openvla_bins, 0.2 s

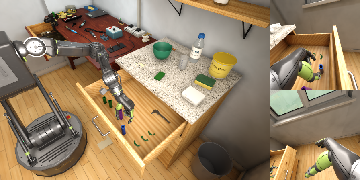R -411 215 339, 62 10 78, 39 82 -42, 96, tips 15 -12 123, 21 106 124, 4 106 125, -13 107 122, -28 104 102. L -58 153 758, -16 91 39, -94 -26 23, 29, tips 15 -16 124, 15 -77 125, 6 -44 74, -10 -40 66, -21 -40 59. Camera 766, 0 -69 -73

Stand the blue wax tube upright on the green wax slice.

128 128 128 128 128 128 255 128 128 128 128 128 128 128 128 128 128 128 128 128 128 128 125 141 135 128 128 128 61 128 126 128 128 130 128 128 128 128 128 128 128 128 128 128
